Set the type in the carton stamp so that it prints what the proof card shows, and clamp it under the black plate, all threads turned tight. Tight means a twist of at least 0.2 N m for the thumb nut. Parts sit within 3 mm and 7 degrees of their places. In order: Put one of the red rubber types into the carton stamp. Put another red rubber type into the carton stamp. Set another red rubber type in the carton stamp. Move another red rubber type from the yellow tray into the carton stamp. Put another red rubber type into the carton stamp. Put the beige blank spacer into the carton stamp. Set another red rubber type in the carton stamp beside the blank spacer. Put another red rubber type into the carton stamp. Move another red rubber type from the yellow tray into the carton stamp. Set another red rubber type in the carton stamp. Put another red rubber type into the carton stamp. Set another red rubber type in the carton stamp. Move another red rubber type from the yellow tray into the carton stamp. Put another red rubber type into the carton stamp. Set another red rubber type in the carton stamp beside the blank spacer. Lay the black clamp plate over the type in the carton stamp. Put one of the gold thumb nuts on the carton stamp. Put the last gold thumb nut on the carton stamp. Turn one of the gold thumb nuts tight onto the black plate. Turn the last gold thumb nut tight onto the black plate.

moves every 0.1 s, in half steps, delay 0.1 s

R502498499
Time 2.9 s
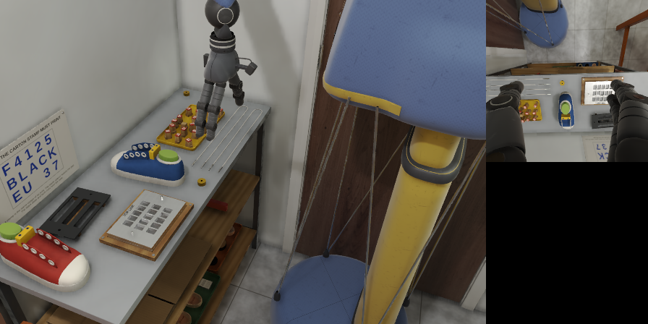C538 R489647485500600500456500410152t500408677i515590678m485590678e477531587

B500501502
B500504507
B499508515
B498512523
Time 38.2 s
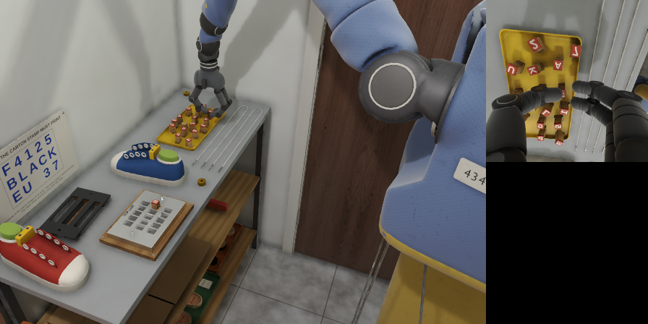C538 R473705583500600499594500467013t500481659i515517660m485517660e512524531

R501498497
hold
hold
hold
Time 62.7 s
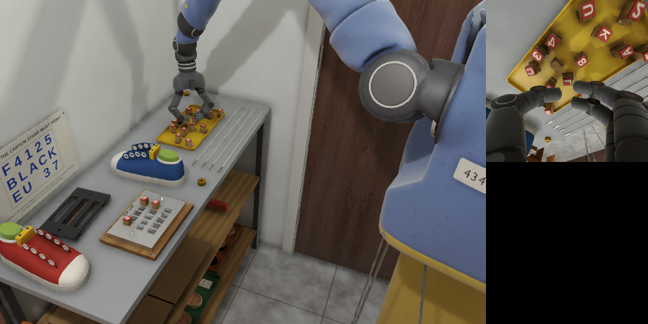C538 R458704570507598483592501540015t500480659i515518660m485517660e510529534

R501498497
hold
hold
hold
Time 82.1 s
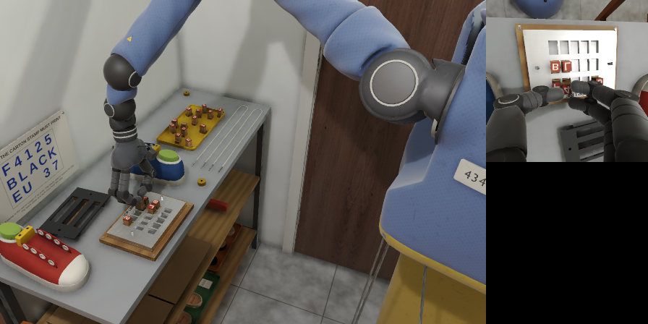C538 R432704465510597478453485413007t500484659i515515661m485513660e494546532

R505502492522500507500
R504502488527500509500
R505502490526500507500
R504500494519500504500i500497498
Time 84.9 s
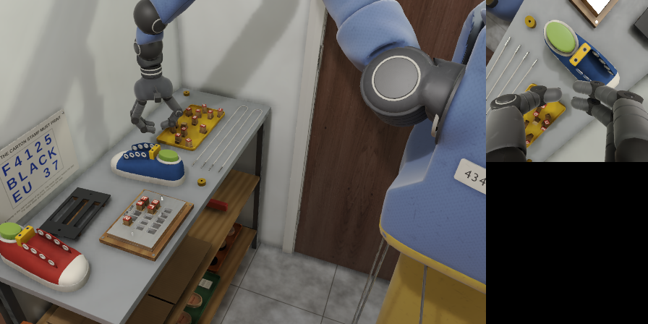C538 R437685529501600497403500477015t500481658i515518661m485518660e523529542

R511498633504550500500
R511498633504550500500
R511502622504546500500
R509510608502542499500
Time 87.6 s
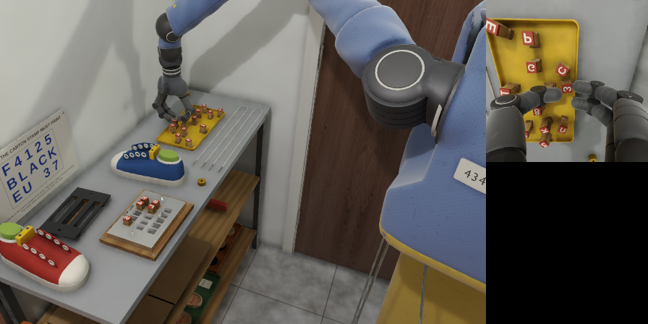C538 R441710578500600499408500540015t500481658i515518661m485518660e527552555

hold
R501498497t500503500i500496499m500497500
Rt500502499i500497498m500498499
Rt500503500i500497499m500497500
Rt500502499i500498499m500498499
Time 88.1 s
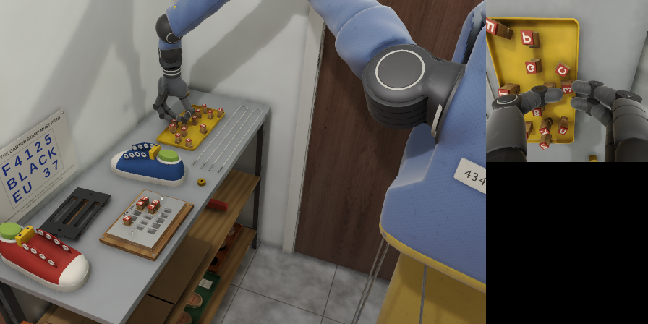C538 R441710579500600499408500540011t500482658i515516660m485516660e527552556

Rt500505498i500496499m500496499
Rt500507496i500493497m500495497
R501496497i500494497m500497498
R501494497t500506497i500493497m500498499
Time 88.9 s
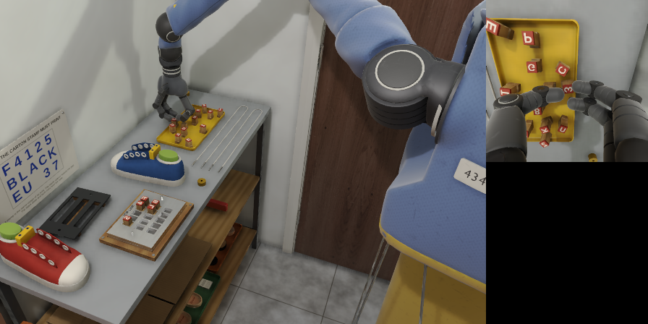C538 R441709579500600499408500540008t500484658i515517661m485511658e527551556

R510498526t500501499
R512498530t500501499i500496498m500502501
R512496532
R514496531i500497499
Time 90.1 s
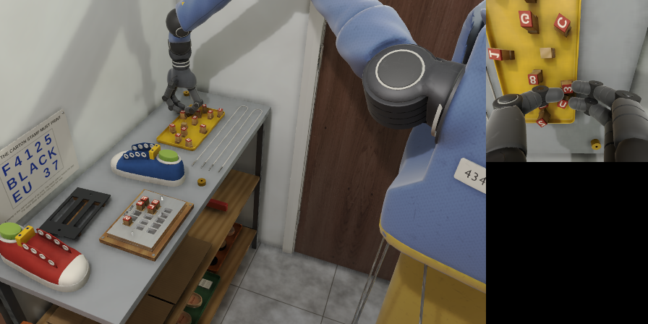C538 R447709594500600499408500540009t500483658i515516661m485514659e529552557

R501498497
Ri500497498
hold
Rt500501500i500498499
Ri500499500
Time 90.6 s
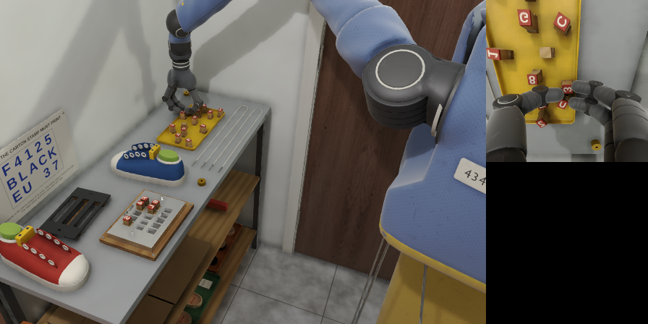C538 R447710594500600499408500540009t500483658i515516660m485514659e529552557

Rt500499500i500501500m500501500
Rt500498500i500502500m500503500
Rt500497500i500503500
Ri500502500m500503500
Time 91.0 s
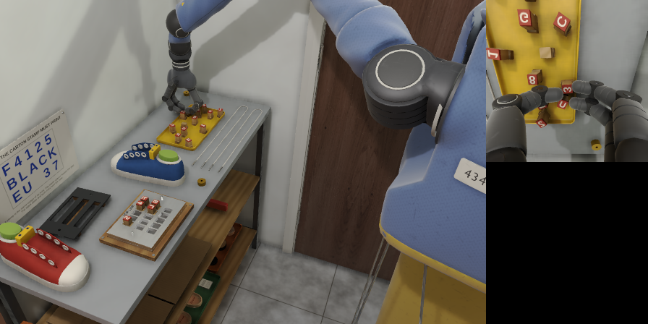C538 R447710594500600499408500540012t500482659i515517660m485515659e529552557

R501494497t500499500
R501482497m500501501
R502470493i500499500m500501501
R505472479500502500500
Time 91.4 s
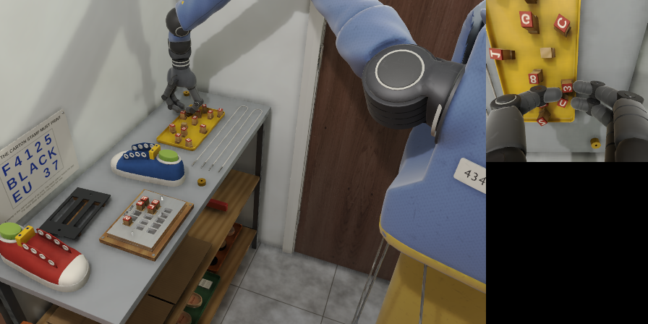C538 R447708594500600500408500540015t500480659i515519661m485518660e529551556

R508480458500504500500
R512490436500506500500
R513496422500506500500
R510498438
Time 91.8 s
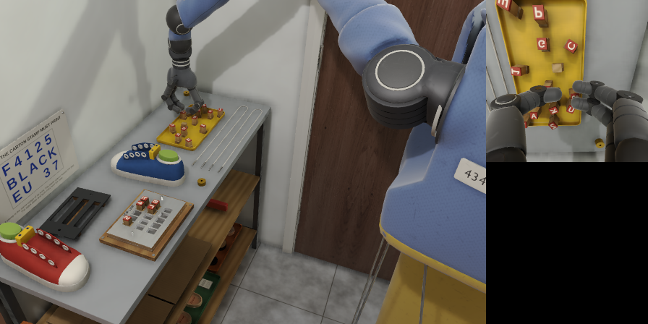C538 R449705583500600500410500543015t500480659i515518660m485518660e533547556

R505498464500502500500
R502500484
hold
hold
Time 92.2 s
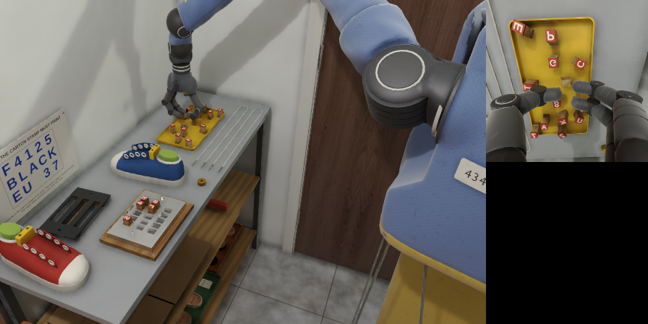C538 R450705577499600500411499545015t500480659i515518660m485518660e535546557

hold
hold
R503510497
R504522499
R504528499
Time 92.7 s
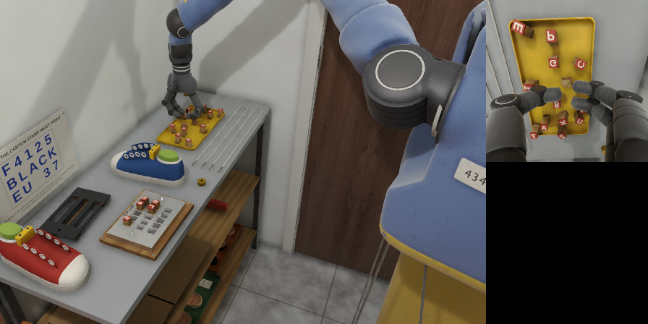C538 R450706577500600500411500545015t500480659i515518660m485518660e535547557

R501524497
R501514497
R501504497t500504500i500497500m500497500
Rt500503499i500497499m500498499
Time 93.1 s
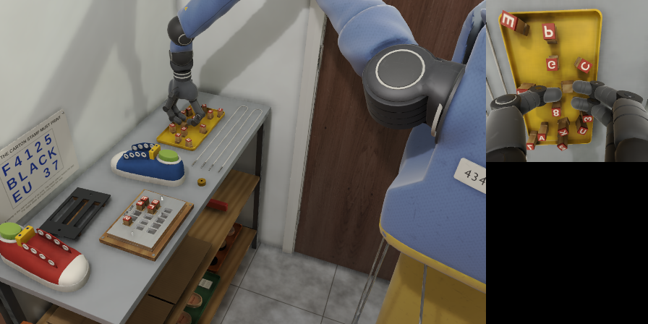C538 R450712577500600500410500545015t500480659i515518660m485518660e533550557

Rt500503500i500497500m500497500
Rt500502499i500498499m500498499
R499498498t500504498i500496498m500497499
Rt500505497i500495497m500496498
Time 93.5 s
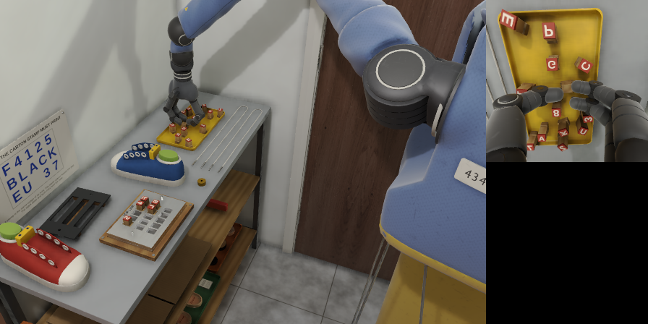C538 R451712577500600500410500545010t500483659i515516661m485515660e533550558

R501496497t500504497m500498498
R501482497t500505498m500498500
R501462497t500504498i500495498
R502438495500498500500m500500501
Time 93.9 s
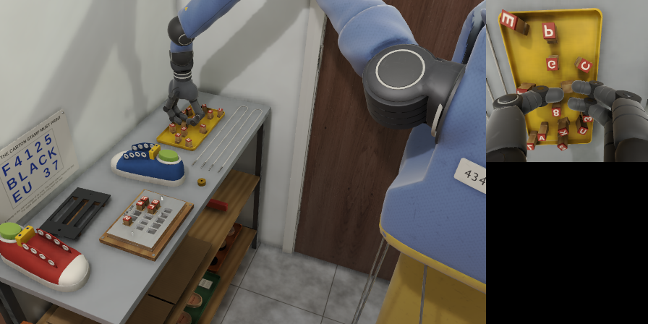C538 R450711577500600500410500545008t500483658i515517660m485512658e534550557

R501424487499494498500t500502498m500501500
R500416466497478499500t500501499i500496498m500502500
R498418439497458499500m500502501
R499424404497434497500t500501500i500497499
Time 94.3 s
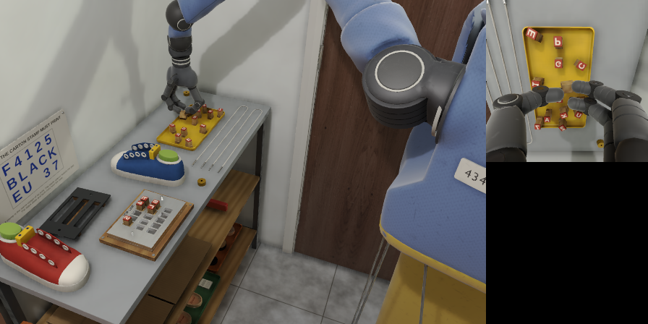C538 R450697574500600499407500538009t500483658i515516661m485512659e537540554

R498438379496418495500
R497460364495408493500
R496484362495406493500t500502499i500497499
R496498362495404493500
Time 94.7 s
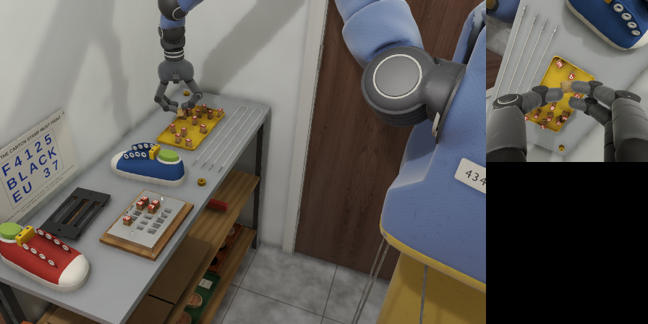C538 R450683551503600498402503482009t500483659i515516661m485514660e534524544

R497500360497404493500
R499498359499404492500
R499496359500404494500
R499498359500406494500
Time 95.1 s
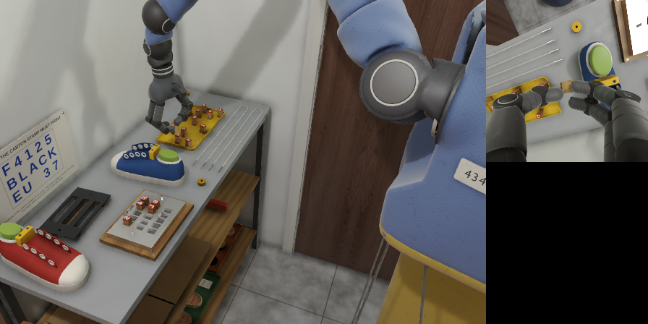C538 R449683522509600501437507423009t500483659i515516661m485514660e520517531

R500498361502406493500
R500498361504404494500
R501498363504406494500e426500430
R502498366503408497500e431504432
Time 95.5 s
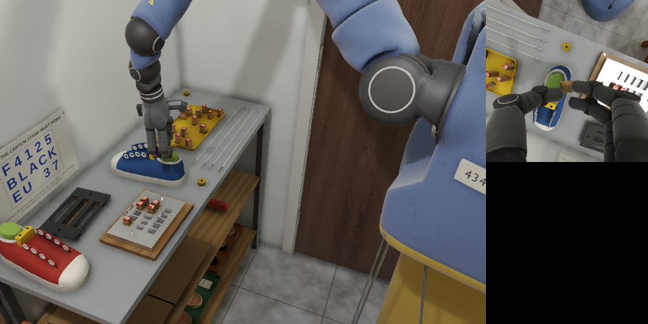C538 R448683492510599511503510401009t500483659i515516661m485514660e505514517

R503498368504410499500t500501499
R504500383504418499500
R505506395504428499500i500498499
R503522418503444501500
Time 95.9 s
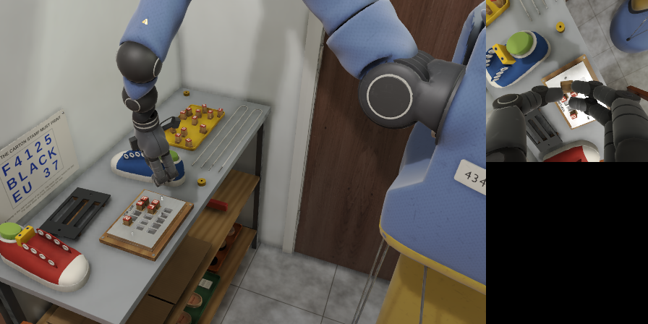C538 R447684465502598519564513424009t500483659i515516661m485514660e491514503

R503540437503456501500t500502499
R501556459500470500500
R503564475498482501500i500497499e449560490
R503550490
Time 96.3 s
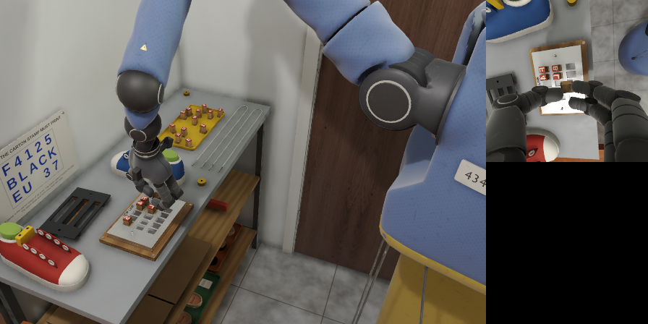C538 R447692451496598521586514450009t500483659i515516661m485514660e479522496

R503530497
R504510499
R504500500501500502500
hold
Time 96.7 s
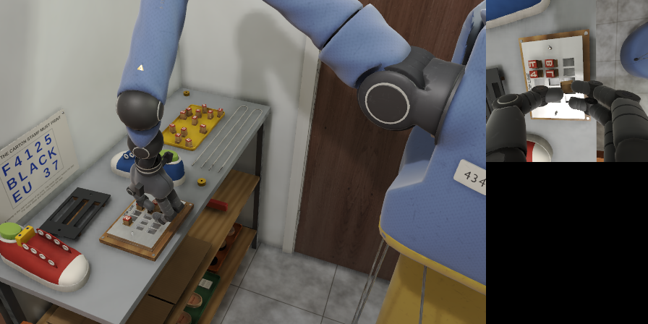C538 R447700449495598520587514453009t500483659i515516661m485514660e474529495

R502498499
hold
hold
hold
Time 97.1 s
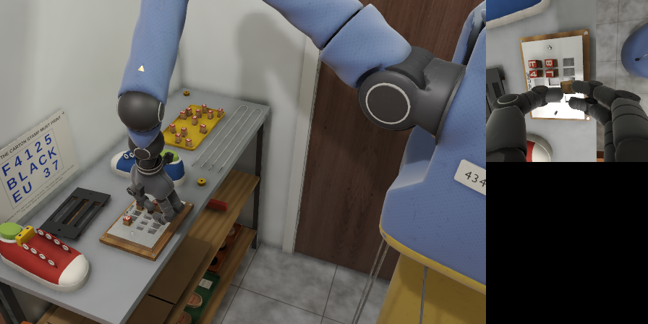C538 R447700449495598520587515453009t500483659i515516661m485514660e474529495

hold
hold
R503506501502506499500
R501516504503512497500
R501520504
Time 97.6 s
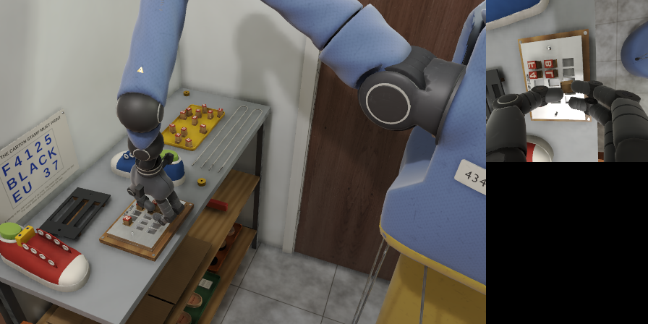C538 R447701450496598521586515451009t500483659i515516661m485514660e473530495

R503516501
R506510498
R505506496
R505504496
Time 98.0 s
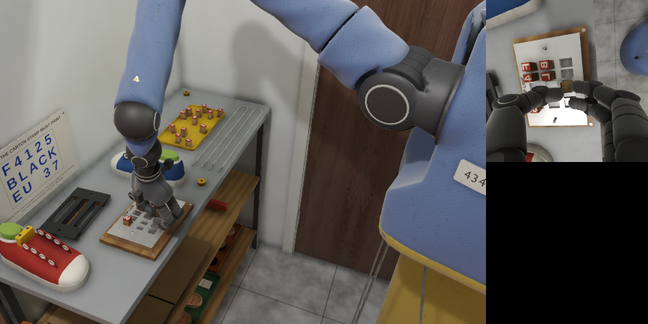C538 R447705450497598522585514449009t500483659i515516661m485514660e471534495

R503506497498500501500
R503506501489500498500
R500504506479500495500
R500502511472500494500
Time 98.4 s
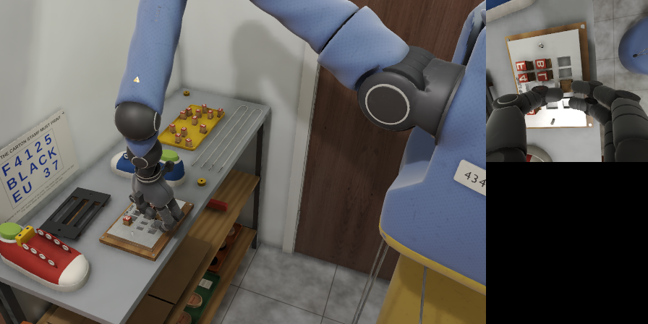C538 R447707449498599517585510448009t500483659i515516661m485514660e471535497

R501502508474500493500
R500502506481500496500
R501500502t500501500
hold
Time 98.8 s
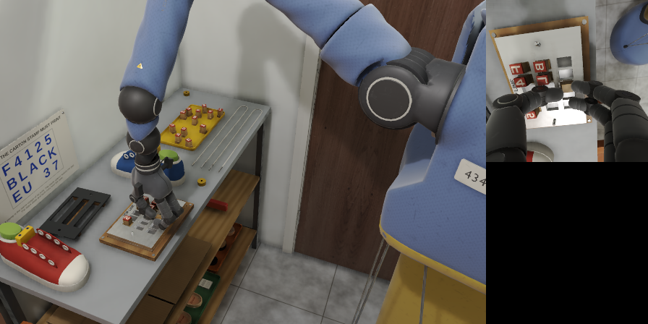C538 R447708450502600502585499447009t500483659i515516661m485514660e478533505

hold
hold
Rm500501500
hold
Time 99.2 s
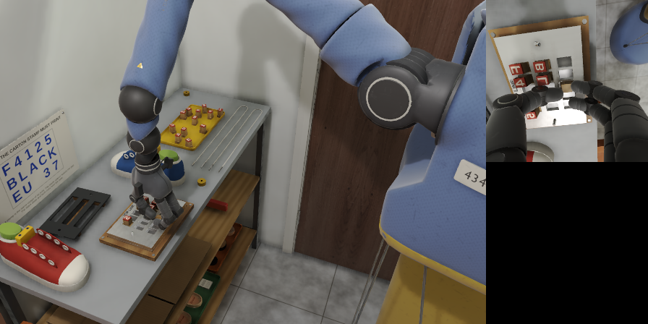C538 R447708450502600502585499447010t500482659i515515661m485514660e478533506

R505498502i500498499
R506498504
R505496502
hold
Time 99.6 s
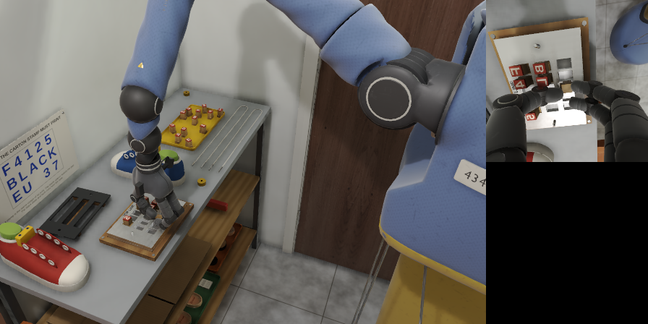C538 R447708451502600501585499447010t500482659i515515661m485514660e479533506

Rt500502499
Rt500501499i500499499
Rt500501500
Rt500499500i500501500m500501500
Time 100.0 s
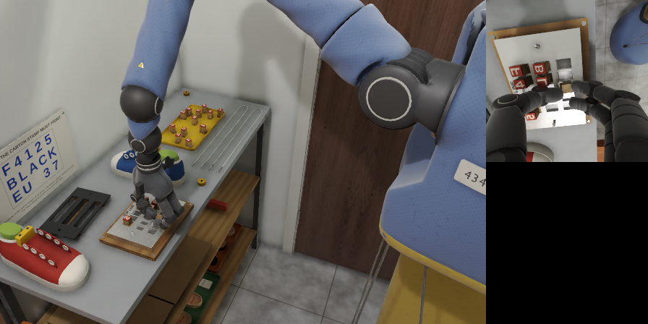C538 R448708451502600501585499447010t500483659i515516661m485514660e479532506

Rt500497500i500502500m500503500
Ri500503500
hold
R502494499
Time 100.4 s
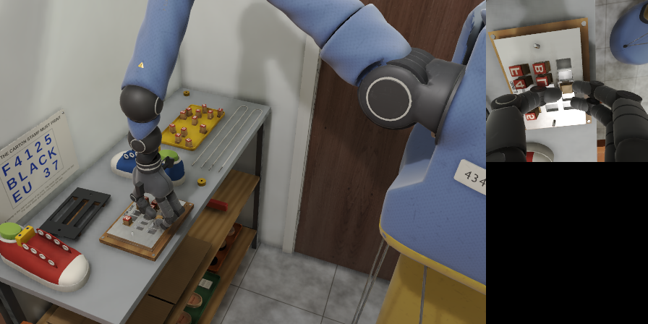C538 R448708451502600501585499447015t500480659i515518661m485517660e479532506

R503478501t500500499m500501500
R504460505
R503436518i500500499
R504422537
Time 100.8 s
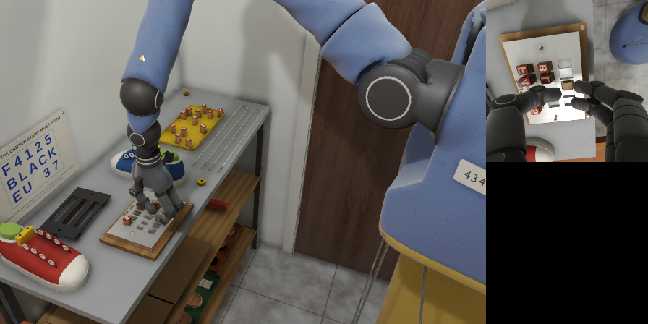C538 R448703452502600501585499447016t500480658i515518661m485518660e481529506

R500418573500498500500e571422505
R500430605499496498500
R500454627499496498500
R499478636500496500500
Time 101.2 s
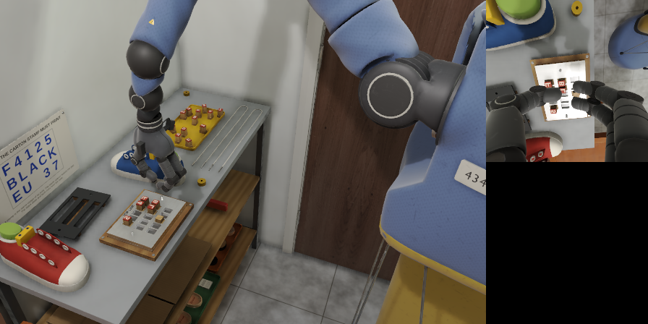C538 R447687469502600501586499449016t500480658i515518660m485518660e496513507

R499492637500496500500
R498496640500496500500
R500498639501494502500
R501498637
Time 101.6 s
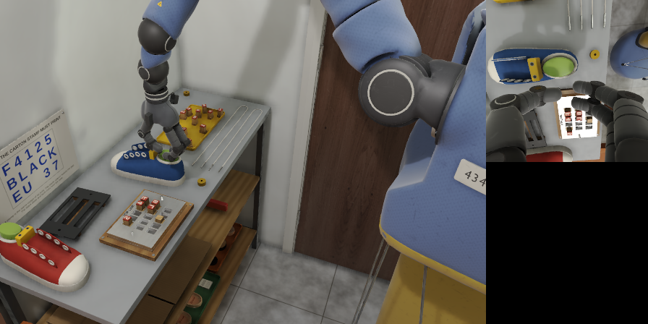C538 R447686498502600500588498452016t500480658i515518660m485518660e507508513

R499496637501496502500
R499496637501496502500
R499498637503496501500
R499498637503496501500
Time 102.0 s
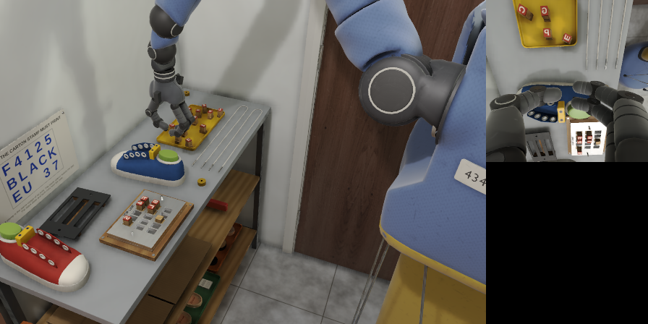C538 R447686528501600500589499455016t500480658i515518660m485518660e513508518

R499498637501496502500
R499498636501496502500
R500498633501496502500
R500498629501496502500
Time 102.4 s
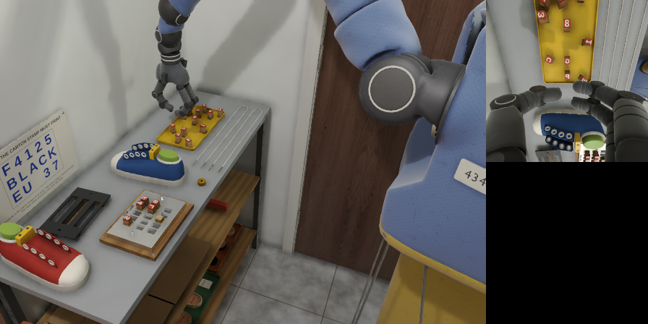C538 R446686558501600499591499458016t500480658i515518660m485518660e514512523

R499502618501496502500
R498512606503496501500
R500534584
R498554563503498501500
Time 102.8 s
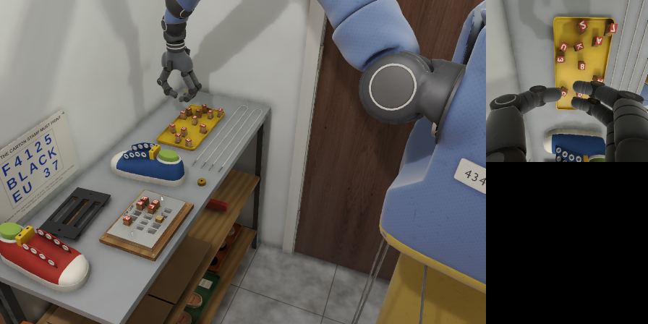C538 R446689582500600499592499460016t500480658i515518660m485518660e512520529

R500568539
R500566522
R501550508
R502530499
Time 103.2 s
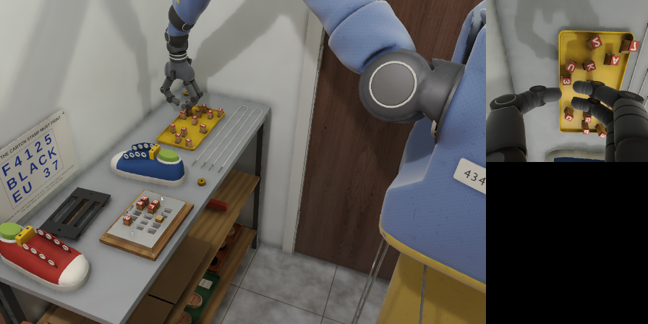C538 R446703591500600499592499461016t500480658i515518660m485518660e508532535

R501510497
R501500497
R501496497500500500500
hold
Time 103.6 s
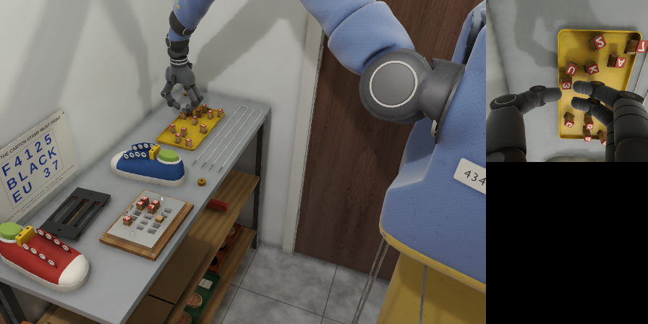C538 R446705591500600500592500461016t500480658i515518660m485518660e506535536

hold
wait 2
R499496496
hold
hold
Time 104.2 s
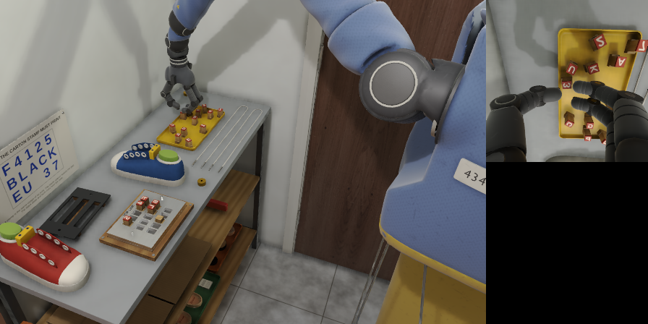C538 R446705591500600500592500461016t500480658i515518660m485518660e506535536

hold
R499504496
R499512496
R499516496
R499514498
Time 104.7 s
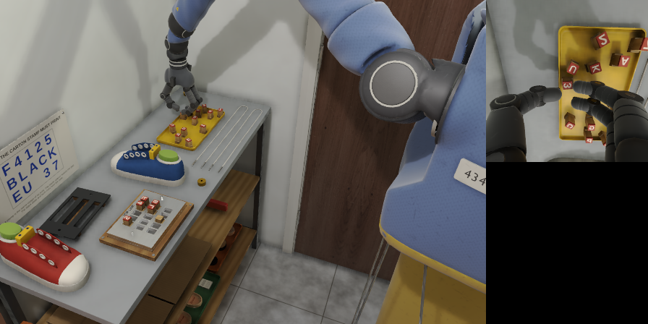C538 R446707590500600500592500461016t500480658i515518660m485518660e505536536

R501508497
R503504497t500504500i500496500m500497500
Rt500503499i500498499m500498499
Rt500503500i500497500m500497500
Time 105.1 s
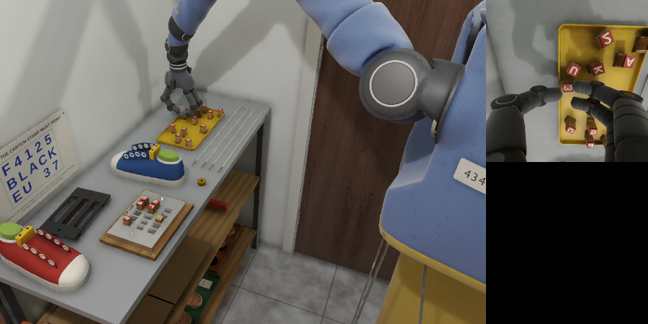C538 R446710590500600500592500461012t500482658i515517660m485517660e505538536

Rt500502499i500498499m500498499
Rt500505497i500495498m500496498
Rt500507496i500494497m500495498
R501494497
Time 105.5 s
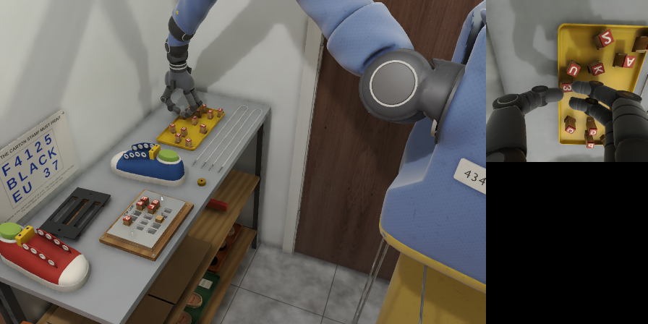C538 R446710590500600500592500461009t500483658i515516660m485513658e505538536

R501480497t500506497i500493497
R501462497t500505498i500493497
R500438496m500500501
R501420487t500503499i500494498m500501501
